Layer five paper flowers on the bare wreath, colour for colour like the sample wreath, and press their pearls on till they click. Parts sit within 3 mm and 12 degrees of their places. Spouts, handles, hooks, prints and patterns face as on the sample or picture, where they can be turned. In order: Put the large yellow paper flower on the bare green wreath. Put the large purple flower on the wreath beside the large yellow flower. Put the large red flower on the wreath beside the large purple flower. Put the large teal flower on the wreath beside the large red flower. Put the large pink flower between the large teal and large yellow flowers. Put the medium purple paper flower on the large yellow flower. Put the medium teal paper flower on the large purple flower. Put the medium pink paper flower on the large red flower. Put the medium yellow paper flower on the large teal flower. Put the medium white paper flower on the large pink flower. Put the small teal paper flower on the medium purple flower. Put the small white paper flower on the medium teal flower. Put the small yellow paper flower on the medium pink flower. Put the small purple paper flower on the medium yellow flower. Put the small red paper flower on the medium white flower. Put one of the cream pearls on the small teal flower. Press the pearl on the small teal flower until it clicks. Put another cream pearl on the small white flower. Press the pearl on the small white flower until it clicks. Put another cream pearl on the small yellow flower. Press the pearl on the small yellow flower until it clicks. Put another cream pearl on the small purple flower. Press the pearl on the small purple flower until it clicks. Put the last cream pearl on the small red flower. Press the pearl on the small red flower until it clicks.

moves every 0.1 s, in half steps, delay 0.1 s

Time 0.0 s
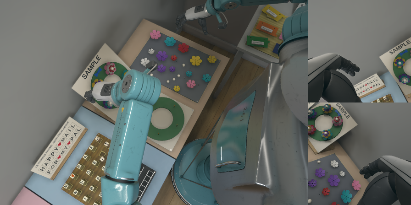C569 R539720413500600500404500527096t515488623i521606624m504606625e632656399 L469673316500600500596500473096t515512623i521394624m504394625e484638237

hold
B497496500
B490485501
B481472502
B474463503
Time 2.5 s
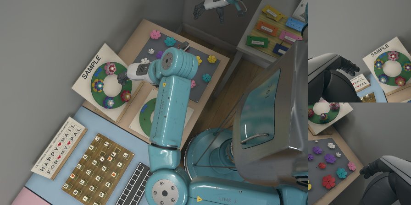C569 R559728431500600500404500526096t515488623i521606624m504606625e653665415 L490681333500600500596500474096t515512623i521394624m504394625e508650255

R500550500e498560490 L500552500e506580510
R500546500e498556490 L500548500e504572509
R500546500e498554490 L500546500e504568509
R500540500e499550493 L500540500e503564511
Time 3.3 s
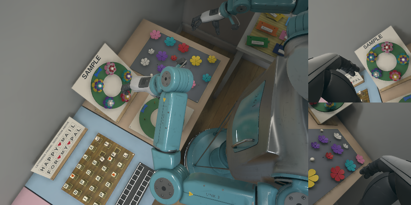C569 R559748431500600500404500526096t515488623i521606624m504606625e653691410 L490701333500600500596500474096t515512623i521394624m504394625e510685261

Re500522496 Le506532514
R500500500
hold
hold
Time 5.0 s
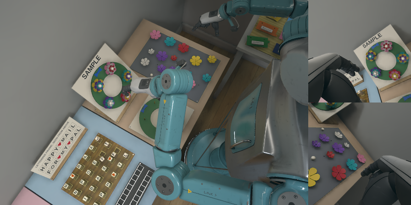C569 R559749430500600500404500526066t515491624i516602625m506543574e653694410 L490702332500600500596500474096t515512623i521394624m504394625e511689262

R491512478500496500500t500510501i500491501 L490500463e484486456
R489516469500494500500t500508501i500492501m500500499 L484502447e483482437
R485520463500492500500t500501500i500498500m500501500 L483500433e481474418
R483524458500490500500t500502499i500498499 L479500422e482464403
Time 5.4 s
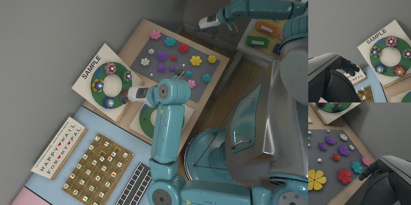C569 R557752425500600500403500522048t515503625i516589626m506543574e652696409 L488702323500600500596500474096t515512623i521394624m504394625e508686253

R483528451500490500500t500502499m500500501 L476500411e491464394
R479530449499490502500t500509500i500490500m500500499 L473500403e505478394
R480532452499490502500t500501500i499500500m500499500 L472500400
R484536456500490500500 L472500400
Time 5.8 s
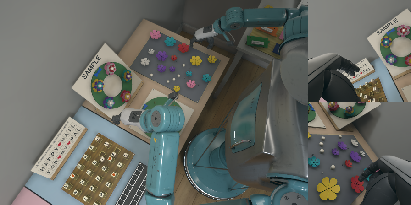C569 R552758414500600500401500514040t515508624i515584625m506544574e648701407 L482702302500600500596500474096t515512623i521394624m504394625e507680227

R486536461500492500500 L474500401
R490536472500494500500 L476500407
R493532483500496500500 L477500414
R496528491 L478500424
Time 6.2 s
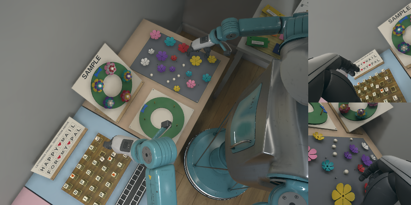C569 R550766408500600500400500510045t516506624i515588625m506543574e646706405 L477702282500600500596500474096t515512623i521394624m504394625e515679208

R498524495 L483500437
R500520496 L489500452
R500516500500498500500 L491500469
R500510500 L495502484
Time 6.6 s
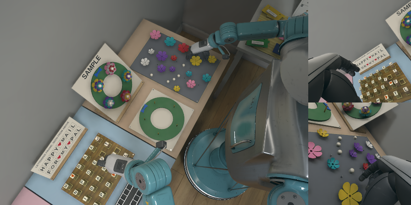C569 R550770407500600500400500509045t516506624i515588625m506543574e645708403 L474702272500600500596500474096t515512623i521394624m504394625e519677200

L496500494
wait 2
L500500500
R500502500t499502500i500497500
R499508502500502500500t499505500i500494500
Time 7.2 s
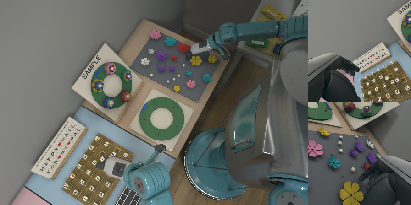C569 R550771407500600500400500509045t516506624i515588625m506543574e645708403 L473702271500600500596500474096t515512623i521394624m504394625e521677198

R497516501t500505500
R498514499500502500500t500504500i500494500
R500506500t500504500i500494500
Rt500504500
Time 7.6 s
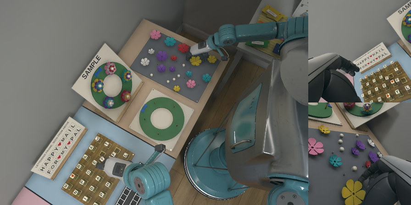C569 R550773407500600500400500510037t515510624i515582625m506543574e644709402 L473702271500600500596500474096t515512623i521394624m504394625e521677198

Rt501500500i500499500
Rt501502500i501497500m500500498
R500498500t500502500
R500488500t500504500i500496500m500501500
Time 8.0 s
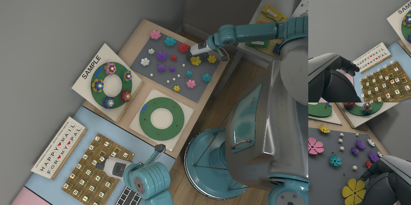C569 R550773407500600500400500510033t516512624i515578625m506543574e644709402 L473702271500600500596500474096t515512623i521394624m504394625e521677198

R497474496t500505500i500496500
R484456483t500505500i500496500
R469446464500498500500t500504500i500496500m500500501
R449456438t500504500i500496500
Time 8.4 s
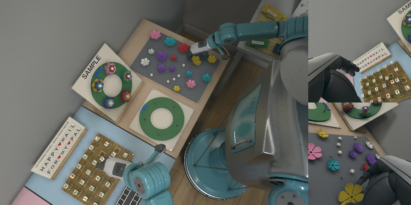C569 R549768405500600500400500510025t516518624i515573625m506544574e644709403 L473702271500600500596500474096t515512623i521394624m504394625e521677198

R435476422500498500500t500504500i500496500
R427490413500496500500t500504500i500496500
R426496413t499504500i499496500
R425498410500496500500t499504500i499496500
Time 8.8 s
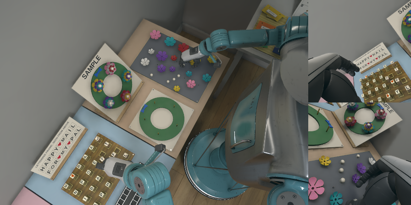C569 R534762388500600500400500508018t516523624i516568625m506544574e627721396 L473702271500600500596500474096t515512623i521394624m504394625e521677198

R425500410t500504500i500496500
R427500411t500505500i500495500
R427500411499496502500t500505500i501495500
R427500411t500505500i501495500
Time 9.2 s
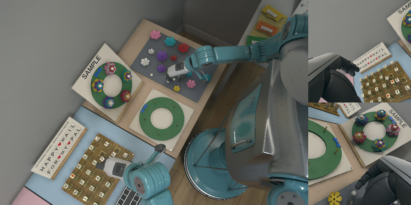C569 R520762372500600501400500506011t515527624i515563625m506544574e613727387 L473702271500600500596500474096t515512623i521394624m504394625e521677198

R426500413498496499500t500504500i501495500e416508448
R427498411t500505500i500495500e408494473
R427498411499496502500t500505500i500495500e404482494
R431500415t500505500i501495500e404474498
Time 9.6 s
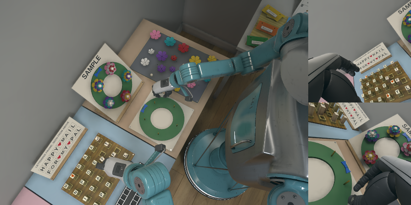C569 R502762350501600500400501503001t515534624i516556626m506544574e590728377 L473702270500600500596500474096t515512623i521394624m504394625e521677198

R435502422500498500500t500505500i501495500e412472487
R444504433500498500500t500505500e432478470
R455506448t500505500
R473508466497498501500t500502499i500497499
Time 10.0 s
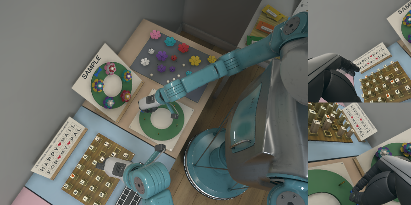C569 R491762337501600501400500502000t515539625i517552626m506544574e577724374 L473702271500600500596500474096t515512623i521394624m504394625e521677198

R485510481t500503499i500496499m500500498 L500500500
Rt500503499m500500497
hold
R500500500m500500498
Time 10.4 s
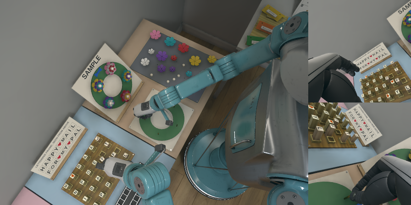C569 R486764331500600500400500501000t515539625i517551626m506544572e573723370 L473702271500600500596500474096t515512623i521394624m504394625e521677198

hold
hold
R507494508t500501500i500499500
R517488520t500487501i499514502m500500501
R534488542502502501500t500473501i498534502m500500503
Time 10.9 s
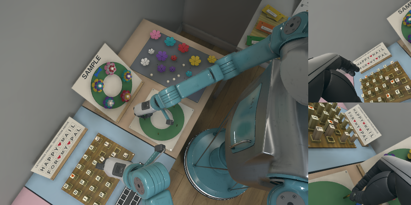C569 R488763333500600500400500501000t515537625i516553626m506544571e574723371 L473702270500600500596500474096t515512623i521394624m504394625e521677198

R550494564t500467499i498535500m500500503e546506564
R564498578500504500500i500525498e558504579
R569500585i500516497m500500501
R573500587499504497500i500506498
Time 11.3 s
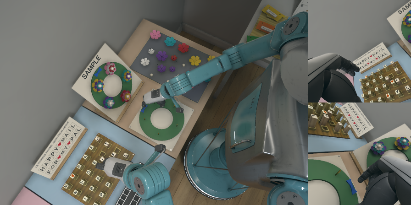C569 R500762348499600500400499503045t515505624i515588626m506544574e587725386 L473702271500600500596500474096t515512623i521394624m504394625e521677198

R572500588501504498500t500498500
R572500588500504500500
R572502588500504500500
R571500586
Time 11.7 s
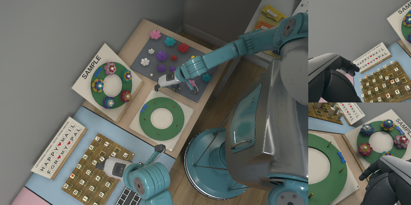C569 R516762367499600500400499506048t515503624i515590625m506544574e604721400 L473702270500600500596500474096t515512623i521394624m504394625e521677198

R571500586501504498500
R570500587
R572502588500504500500
R572502588500504500500e574414562
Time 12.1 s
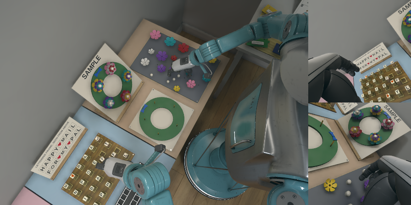C569 R531762385499600500400499509048t515503624i515590625m506544574e622709414 L473702270500600500596500474096t515512623i521394624m504394625e521677198

R571504586501504498500
R566508581501504498500
R559518573500504500500
R544530554
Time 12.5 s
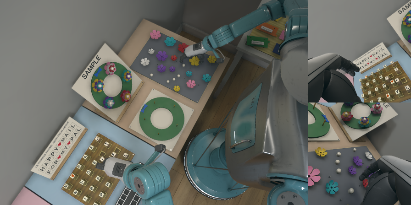C569 R545763402500600500401500511048t515503624i515590625m506544574e634690424 L473702270500600500596500474096t515512623i521394624m504394625e521677198

R529540535
R513534518
R504524505
R500512500
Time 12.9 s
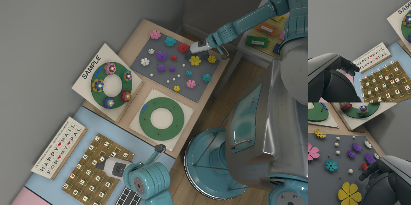C569 R549770407500600500401500512048t515503624i515590625m506544574e636690423 L473702270500600500596500474096t515512623i521394624m504394625e521677198

hold
hold
hold
R500510500500502500500t500505500i500495500
R500518500
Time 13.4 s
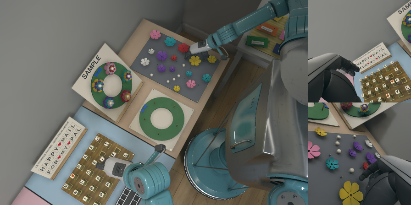C569 R549771407500600500401500512048t515503624i515590625m506544574e636691422 L473702270500600500596500474096t515512623i521394624m504394625e521677198

R501514498t500505500i500495500
Rt500504500i500495500
Rt500504500i500495500
Rt500504500i500495500
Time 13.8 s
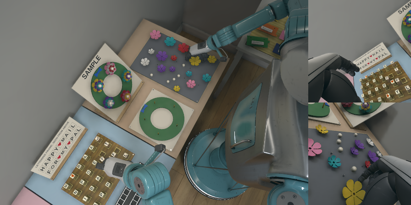C569 R549773407500600500401500512038t515509624i515583625m506544574e636693421 L473702270500600500596500474096t515512623i521394624m504394625e521677198

Rt500504500i500495500
Rt500501500i500498500m500500499
Rt500501500m500500498
Rm500500497
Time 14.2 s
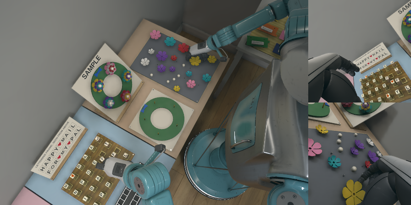C569 R549773407500600500401500512037t515510624i515580625m506544573e636693421 L473702270500600500596500474096t515512623i521394624m504394625e521677198

Rt500503500i500497500
R499492502
R498480499m500500499
R490464488t500503500
R477448470
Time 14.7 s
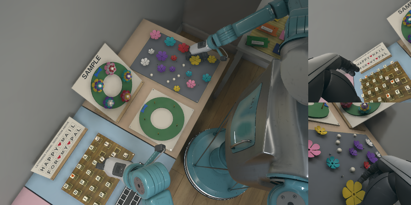C569 R549771407500600500401500512036t515511624i515580625m506544571e636691422 L473702270500600500596500474096t515512623i521394624m504394625e521677198

R458450451500498500500
R442468430498496499500
R431486415498496499500
R427494411500496500500
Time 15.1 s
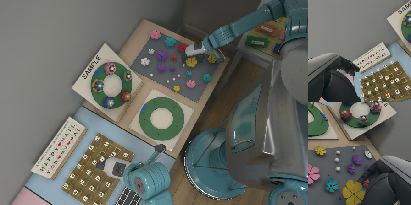C569 R539762395500600500401500511035t515511625i515580625m506544570e628701419 L473702270500600500596500474096t515512623i521394624m504394625e521677198

R425498410500496500500
R425498410500494500500
R427500411
R428500412500496500500
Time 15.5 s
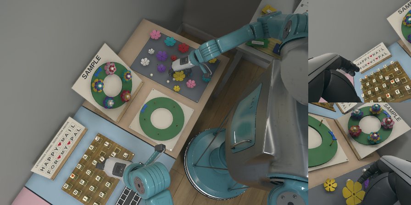C569 R523762376500600500400500508035t515511625i515579625m506544570e610717406 L473702270500600500596500474096t515512623i521394624m504394625e521677198

R429500410499496502500
R427498411499496502500
R427500411500496500500
R427500411500496500500e416508432
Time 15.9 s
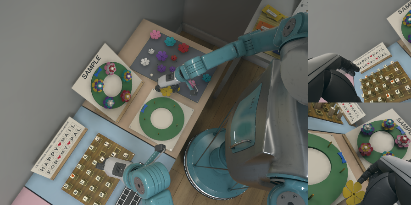C569 R508762357500600500400500505035t515512625i515579625m506544570e592724390 L473702270500600500596500474096t515512623i521394624m504394625e521677198

R430500413500496500500
R434500419499496502500
R443502428499496502500t500503500i500497500
R453504442
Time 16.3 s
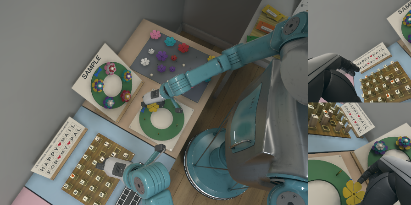C569 R493762340501600500400501502034t515512625i515579626m506544570e577723376 L473702270500600500596500474096t515512623i521394624m504394625e521677198

R467506459
R479510476499498502500i501497500
R490510488
Rt500503500
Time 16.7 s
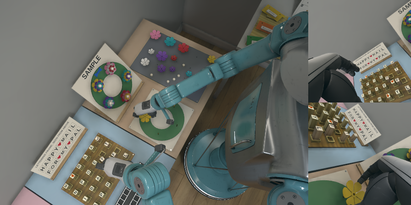C569 R487764332500600500400500501034t515512625i515578626m506544570e572722371 L473702270500600500596500474096t515512623i521394624m504394625e521677198

hold
hold
R500502500
R498504499
R498506499
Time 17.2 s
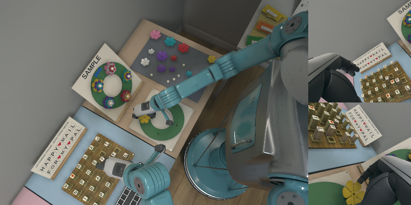C569 R487764332500600500400500501033t515512625i515578626m506544570e573722371 L473702270500600500596500474096t515512623i521394624m504394625e521677198

R500508500
R500510500t501504500
R500512500
R500514500
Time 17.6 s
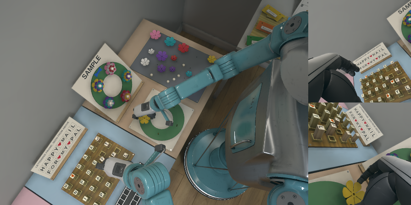C569 R486766331500600500400500501033t515513625i515578626m506544570e573722370 L473702270500600500596500474096t515512623i521394624m504394625e521677198

R500516500
R500516500
R500516500
R500514500
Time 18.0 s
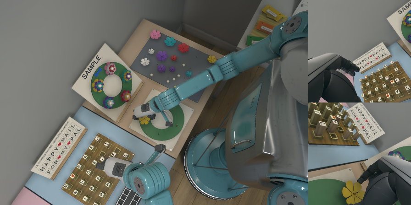C569 R486769331500600500400500501032t516513625i515578626m506544570e573723370 L473702270500600500596500474096t515512623i521394624m504394625e521677198

R500512500
R500508500
hold
hold
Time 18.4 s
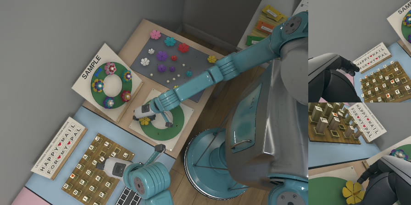C569 R486771332500600500400500501032t516514625i515578626m506544570e574723370 L473702270500600500596500474096t515512623i521394624m504394625e521677198

hold
Rt500501500i500499500
R500502500t500499500i500501500
hold
R500502500t500498500i500502500
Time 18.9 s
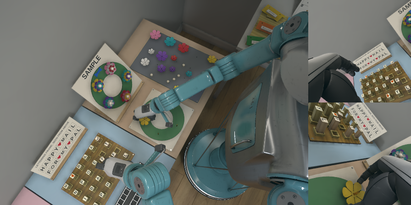C569 R486771332500600500400500501032t516513625i515578626m506544570e574723370 L473702270500600500596500474096t515512623i521394624m504394625e521677198

Rt500497500i500503500
R500496500t500497500i500503500
R500486500t500492500i500509500m500500501
R502474505500498500500t500495500m500500503
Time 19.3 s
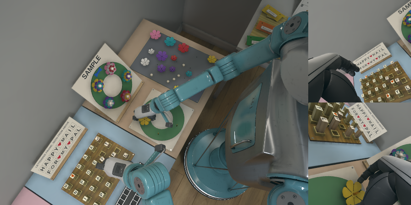C569 R486771331500600500400500501036t515511625i515581626m506544570e574723370 L473702270500600500596500474096t515512623i521394624m504394625e521677198

R505462525502492501500i500505500
R511454548502484501500m500500502
R518464574500476500500m500500501e515488584
R524482593499470497500m500500501e525480600
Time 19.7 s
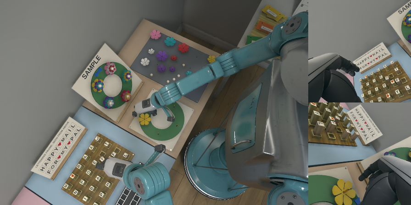C569 R488763338499600500400499493045t515506625i515588626m506544573e576722381 L473702270500600500596500474096t515512623i521394624m504394625e521677198

R526494603501466498500
R525498605500466500500
R526500603498466499500
R526500603498466499500
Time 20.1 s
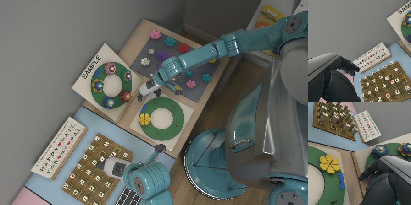C569 R494762360500600500405500469045t515506625i515588626m506544574e583715401 L473702270500600500596500474096t515512623i521394624m504394625e521677198

R526500603500464500500
R525500605500464500500
R526500603500466500500
R526500603500466500500
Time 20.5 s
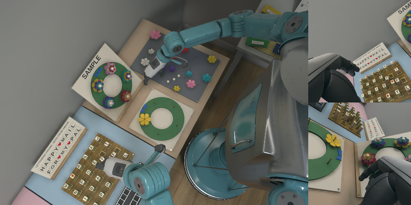C569 R499762382500600500416500446045t515506625i515588626m506544574e588706414 L473702270500600500596500474096t515512623i521394624m504394625e521677198

R526502603500466500500
R527504601498466499500
R524512593501468498500
R519518582500470500500
